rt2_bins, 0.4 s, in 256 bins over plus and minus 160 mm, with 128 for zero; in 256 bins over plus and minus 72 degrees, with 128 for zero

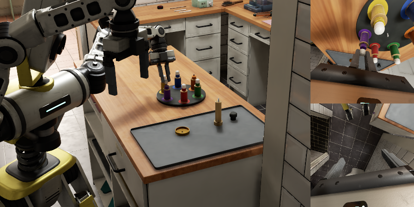R 403 4 432, 0 0 -100, 0 100 0, 110. L 9 688 106, 40 -29 -87, 59 81 0, 16. Base. Camera 1071 -747 848, -56 71 -43, 80 60 -5

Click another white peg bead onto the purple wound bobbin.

0 128 128 128 128 128 128 0 126 129 128 128 128 128 254 128 128 128
